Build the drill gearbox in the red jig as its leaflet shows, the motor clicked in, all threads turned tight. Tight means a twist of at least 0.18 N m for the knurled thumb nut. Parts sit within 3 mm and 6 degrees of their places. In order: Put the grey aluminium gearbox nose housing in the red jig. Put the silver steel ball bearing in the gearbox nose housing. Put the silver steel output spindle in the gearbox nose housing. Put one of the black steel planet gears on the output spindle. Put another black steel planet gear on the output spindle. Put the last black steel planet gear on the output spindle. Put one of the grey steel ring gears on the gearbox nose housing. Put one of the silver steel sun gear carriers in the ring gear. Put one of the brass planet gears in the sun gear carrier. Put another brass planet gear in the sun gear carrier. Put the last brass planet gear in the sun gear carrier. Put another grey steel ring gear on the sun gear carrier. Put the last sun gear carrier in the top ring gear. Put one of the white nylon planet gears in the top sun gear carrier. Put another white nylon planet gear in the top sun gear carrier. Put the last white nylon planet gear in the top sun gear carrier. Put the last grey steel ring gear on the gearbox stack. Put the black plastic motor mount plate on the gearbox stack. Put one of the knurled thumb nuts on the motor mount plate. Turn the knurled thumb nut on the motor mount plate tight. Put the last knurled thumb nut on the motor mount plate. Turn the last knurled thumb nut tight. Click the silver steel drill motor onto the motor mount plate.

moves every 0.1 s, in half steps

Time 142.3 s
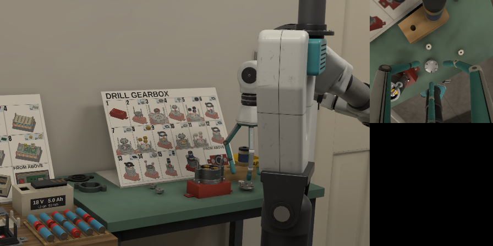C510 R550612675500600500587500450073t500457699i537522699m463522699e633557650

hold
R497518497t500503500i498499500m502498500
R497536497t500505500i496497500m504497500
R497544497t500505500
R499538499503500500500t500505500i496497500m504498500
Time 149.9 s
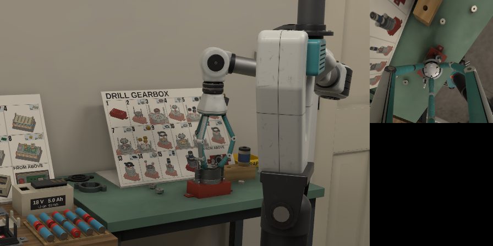C510 R521603663500600501551500414047t500470699i527515699m475515699e608541677

R500496497i504502500m496503500
R508488500m496502500
R520476505500496500500
R545474517500492500500t500499500i500500501m500500501e550530464
R578480531500484500500i499500500
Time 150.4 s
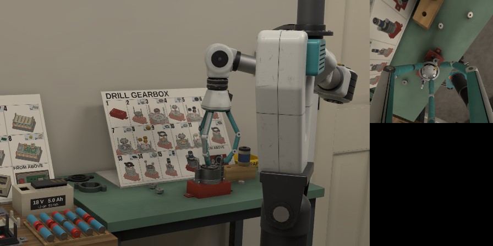C510 R526600665500600501554500416054t500468699i530517700m471517699e611544675

R602492543500480500500t500499500
R617502548500478500500i499500500
R619508551501478499500t500499501
R619512551501476499500
R619514551501476499500
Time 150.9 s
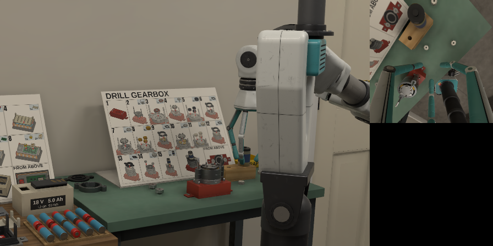C510 R550601676499600500567500426054t500467700i529517700m471517700e630554655

R619520551501476499500
R614528548501478499500
R602540543501480499500
R579548532501484499500
R547548519501490499500
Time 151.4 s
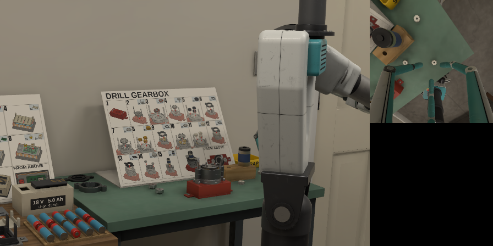C510 R572609686500600500577500436054t500467700i529517700m471517700e643556636

R520540508
R503528503
R497516500
R499506499
hold
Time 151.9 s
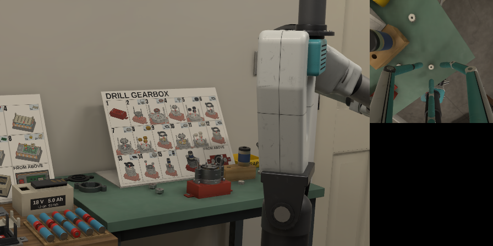C510 R574614687500600500578500437054t500467700i529517700m471517700e644556633

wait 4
R497498497
R496498499
R494498500
hold
hold
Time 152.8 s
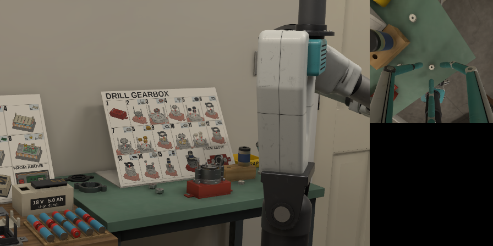C510 R573614687500600500578500437054t500467700i529517700m471517700e644556634

hold
R499510499t500504500i497498500m503498500
R499524499500498500500t500509500i493496500m508495500
R500530497t500513500i489494500m511494500
R498528496t500502499i498499499m502499499e494520492
R498524496t500505498i494496498m506496498e488528492
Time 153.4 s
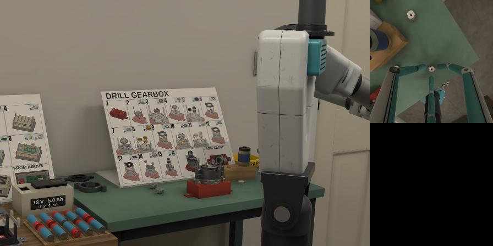C510 R573619687500600500579500438033t500478700i520512699m480512700e644558633

R499518499t500503500i498499500m502498500e486534492
R499514499t500503501m503498501e488526495
R499508499t500502501i498499501m501500501
Rt500503499i496497499m505498499
Rt500501500i499499500m501500500
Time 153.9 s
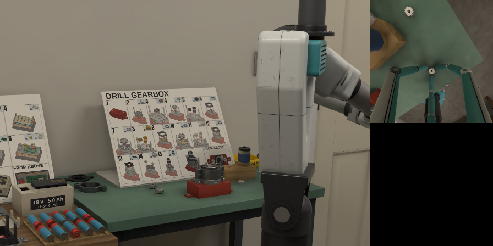C510 R573622687500600500578500438025t500481699i517510699m484510699e642563631

hold
Ri501501501
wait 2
Rt500505500i496498500m504497500
hold
Rt500505500i495497500m504497500
Rt500503499i496498499m504498499
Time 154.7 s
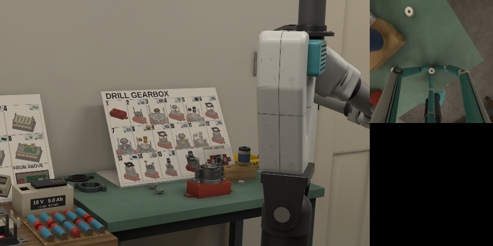C510 R573622687500600500578500438016t500486700i513508700m488507699e642563631

Rt500505498i494497498m505497498
Rm506497498
Rt500504499i495497498
Ri495496498
R497482497
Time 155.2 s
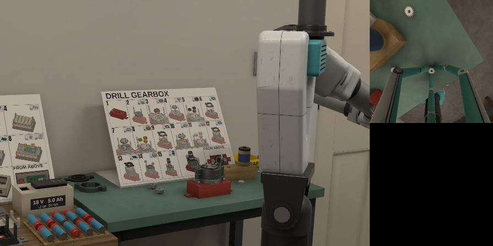C510 R573622687500600500578500438013t500487699i512507699m489506699e642563631

R496456496
R484428491500498500500
R468406481500496500500
R445400471500492500500
R426406462499490499500
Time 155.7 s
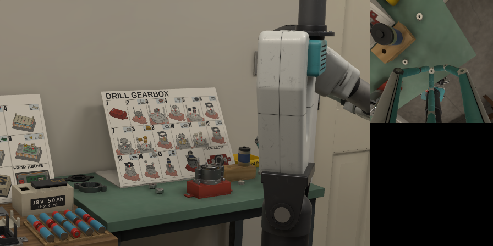C510 R569608684500600500580501440013t500487699i512507699m489506699e641559637

R410422453499488499500
R400436446499486499500
R396450442500484500500
R392460441499484501500
R390468439499484501500
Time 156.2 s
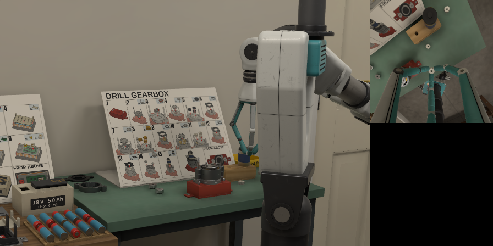C510 R548594674500600501586500448013t500487699i512507699m489506699e629554657

R387470439499484501500
R390474439500484500500
R394476440499484501500
R413484450499488501500
R438494464499492501500
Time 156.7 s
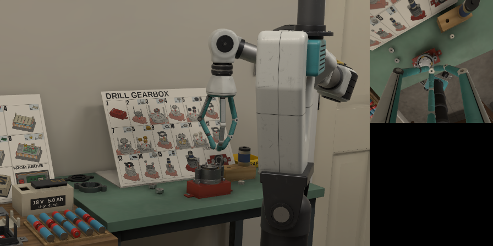C510 R525589661500600500591500459013t500487699i512507699m489506699e609541677

R464504477499496501500
R484508488
R494508495
hold
hold
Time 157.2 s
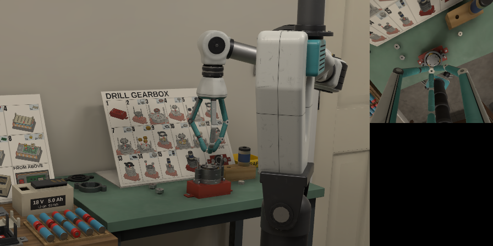C510 R520591659500600500592500460013t500487699i512507699m489506699e604537680

hold
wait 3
Ri495498498
hold
hold
hold
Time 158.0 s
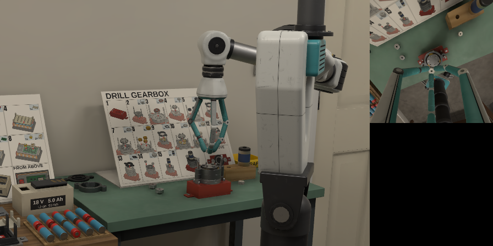C510 R520591659500600500592500460013t500487699i512507699m489506699e604537680

hold
R504498496
hold
hold
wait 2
R496510516
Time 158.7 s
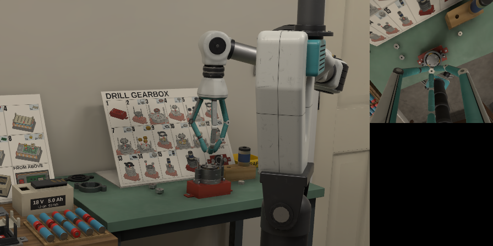C510 R521591659500600500592500460013t500487699i512507699m489506699e605537680

R491522536
R492532544e512502492
R492534539e511500494
R495528523e511502494
R498520509e508508494
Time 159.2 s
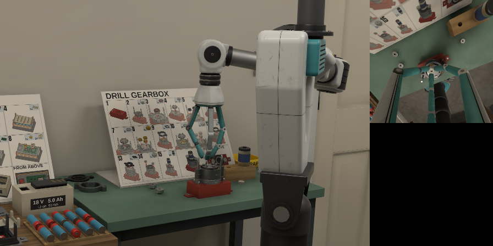C510 R519598667500600499592500460013t500487699i512507699m489506699e606537679

R500512500
R501510499
R503508497
R503506497i496496499
hold
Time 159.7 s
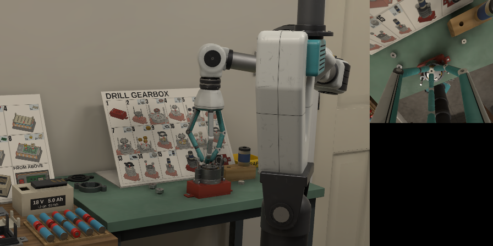C510 R519600667500600500592500460013t500487699i512507699m489506699e606538679

R501500496
hold
hold
hold
Rt500502500i497499499m502498499
Rt500501500i499500500m499500500
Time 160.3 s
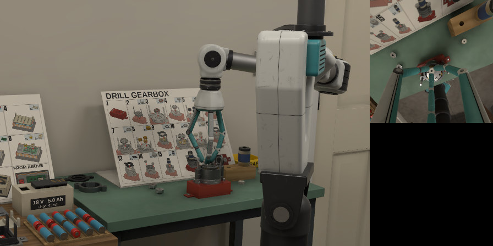C510 R519601667500600500592500460014t500487699i512507699m489506699e607538679

Rt500499500i501500500m499501500
Rt500498500i502501500m499501500
Rt500497500i503501500m498501500
Rt500497500m498501500
Rt500497500i502501500m497502500
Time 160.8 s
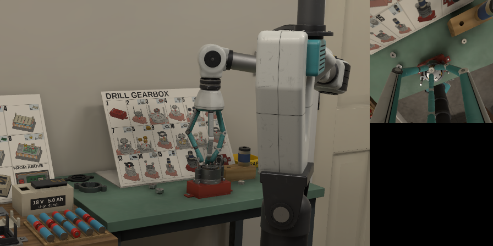C510 R519601667500600500592500460021t500483700i515508700m486508699e607538679

Ri501501500
hold
Rt500499500
hold
R500494497
R504482501
R512464511500502500500
R529454530500506500500
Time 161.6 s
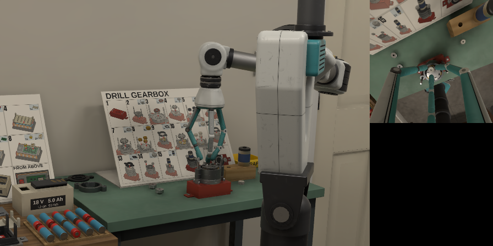C510 R520598668500600500592500460024t500481700i516509700m484509699e607538678

R553458557501510499500
R572468581501514499500
R582480594500518500500e557544450
R586490599500518500500e557536450
R587494600501518499500
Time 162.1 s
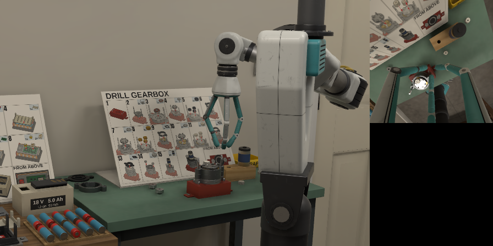C510 R533592684499600499587500451024t500481700i516509700m484509699e617547670

R587496600501518499500
R586498599501518499500
R584502597501518499500
R584506597503518497500
R583518596504518498500
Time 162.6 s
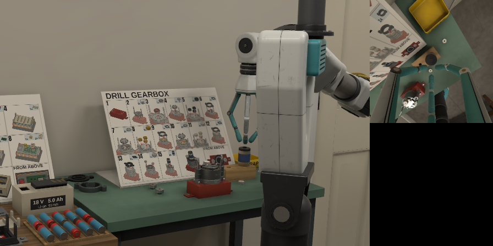C510 R552593706500600499580500440024t500481700i516509700m484509699e624550663

R579536592503518500500
R567560578501516499500
R552584559501512499500
R531588537
R516574518
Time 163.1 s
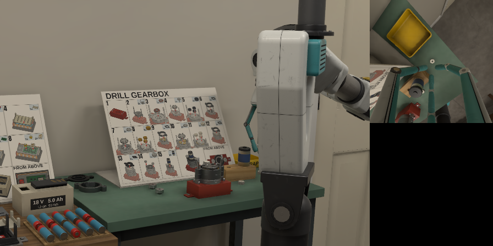C510 R565606723500600499573499432024t500481700i516509700m484509699e626552660

R506552505
R501532499
R500516497
hold
hold
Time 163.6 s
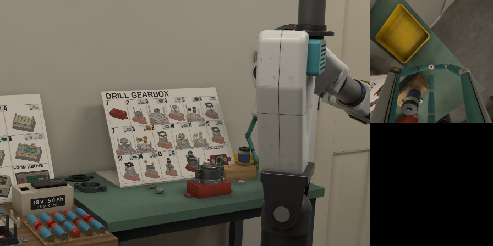C510 R566614724500600500573500431024t500481700i516509700m484509699e627554658

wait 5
R499498499
hold
hold
hold
R497514497
R497530497500502500500
R500538497
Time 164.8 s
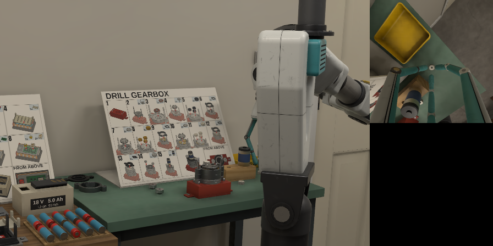C510 R566617724500600500573500431024t500481700i516509700m484509699e627555658

R500534497
R500524497
R499514499
R499506499
hold
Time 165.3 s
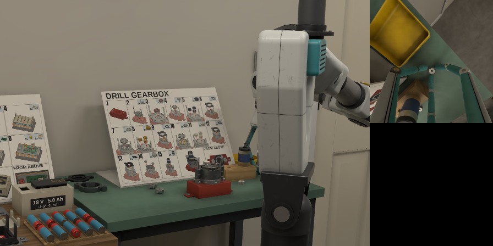C510 R566622724500600500572500431024t500481700i516509700m484509699e627556658

hold
Rt500503500i497499500m502499500
Rt500505500i495498500m504498500
Rt500505500
Rt500502499i497498499
Rt500505498i495497498m505497498
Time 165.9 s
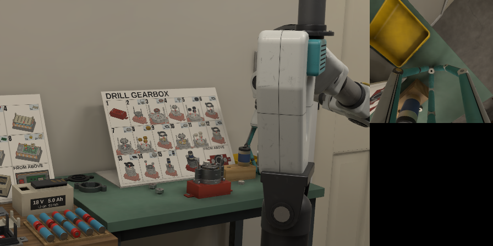C510 R566622724500600500572500431016t500486699i512507699m487508699e627556657

Ri495497498
R500490497
R498466496
R495438493t500503500
R490410485
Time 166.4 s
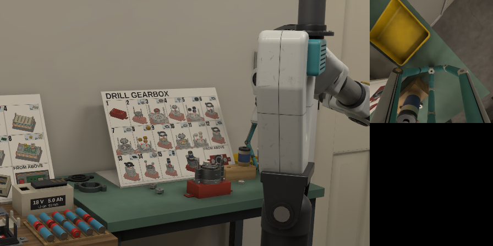C510 R566618723500600500572500431014t500487699i511507699m488507699e627555658

R480392471500504500500
R470390453500506500500
R458398437500508500500
R447416419500508500500
R440432409499510499500
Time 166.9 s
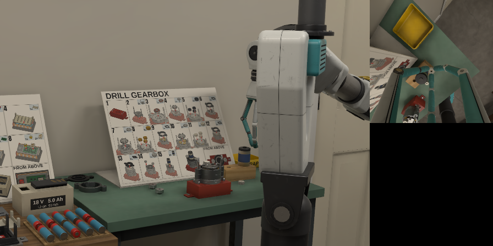C510 R559597714500600501569501428014t500487699i511507699m488507699e626552660

R434450401499512499500
R431464395499512499500e489476520
R428476392499512501500e489472520
R429484391499512501500e484474523
R429490391497512500500
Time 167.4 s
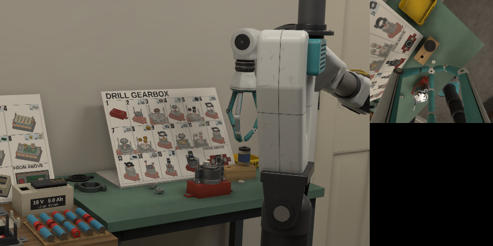C510 R544589692500600501563501422014t500487699i511507699m488507699e623548665

R426494391497512500500
R426494391497512500500
R428496392499512501500
R431496395499512501500
R435498402499512501500
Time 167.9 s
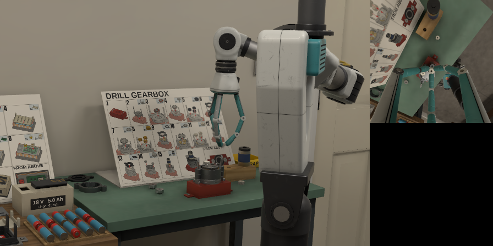C510 R529588669500600501556501417014t500487699i511507699m488507699e612542674

R450504424499510501500
R468510449
R485512472
R495510487
R500506494
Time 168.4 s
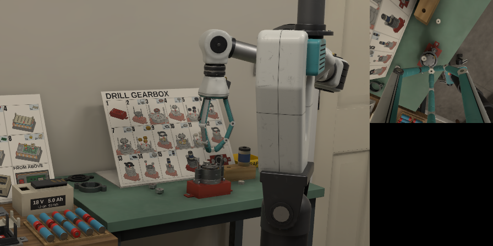C510 R521590658500600501552500414014t500487699i511507699m488507699e605536680

hold
Rt500504498m504499499
hold
hold
hold
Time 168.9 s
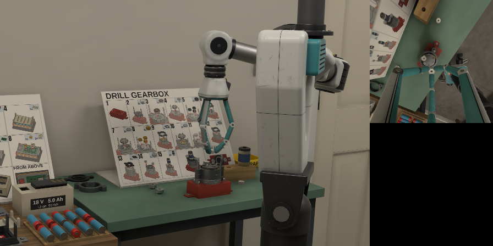C510 R521591658500600500552500414014t500488699i511507699m488508699e605537679

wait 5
R501498496
hold
hold
R513512512t500503500i495498499m504497499
R524526525
R528534529
R522534523
